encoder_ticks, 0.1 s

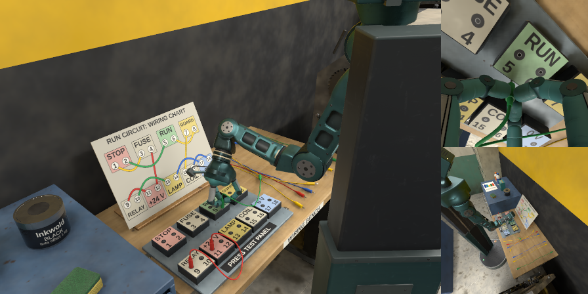R joints -57 12 92 41 -102 98, 223 346 64, 0 0 -100, 86 -52 0, 8, tips 0 -14 136, 7 4 134, -13 7 136. Torso joints 775. Base. Camera -655 310 757, 87 3 -48, 1 -100 -4
1402,2190,3094,2513,882,3161,8,0,-14,136,7,4,134,-13,7,136,775,0,0,2048

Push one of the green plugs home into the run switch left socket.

1398,2197,3108,2516,868,3178,0,0,-11,134,8,5,134,-8,3,133,775,0,0,2048
